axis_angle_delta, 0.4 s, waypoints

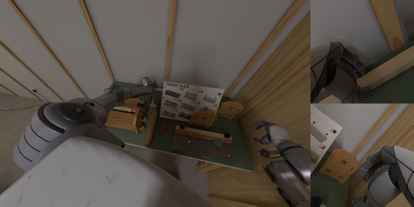R 576 -274 1073, 37 5 -93, 91 20 37, 41, tips 14 22 134, 26 79 135, 7 79 135, -11 43 71. L 771 485 839, 15 -5 -99, -92 -38 -12, 22, tips 16 -32 134, 25 -71 135, 6 -71 135, -11 -71 131. Base. Head 33 51. Camera 120 41 1582, 52 34 -78, 55 -84 0

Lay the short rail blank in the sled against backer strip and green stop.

right position: 0.0 0.0 0.0; gripper: 4.1; thumb: 0.0 0.0 0.0; index: 0.0 0.0 0.0; ring: 0.0 0.0 0.0
left position: -1.9 3.8 0.1; rotation: 0.27 -0.84 -0.47 0.9; gripper: 0.8; thumb: 0.5 -3.9 -1.8; index: -0.2 2.3 -0.9; middle: 0.0 1.2 -0.5; ring: 0.0 0.6 -0.2
base: 0.0 0.0 0.0
